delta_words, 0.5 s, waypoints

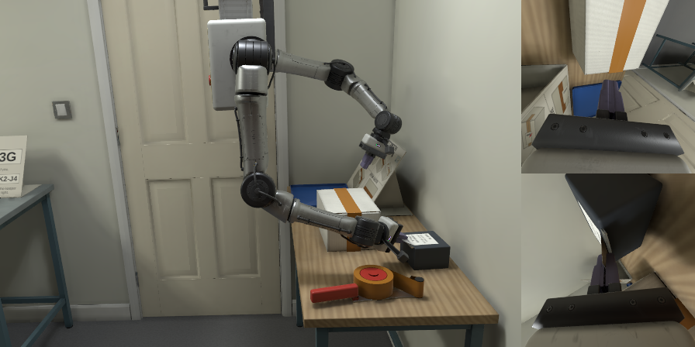R 411 591 1255, 77 37 52, -42 91 -2, 0. L 367 440 1565, -47 88 -1, -88 -47 -1, 0. Base. Camera 680, -1 28 96, 100 4 0

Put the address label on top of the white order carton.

R left 25 up 120 away 22 ccw 18 close 1 L right 0 B500500500
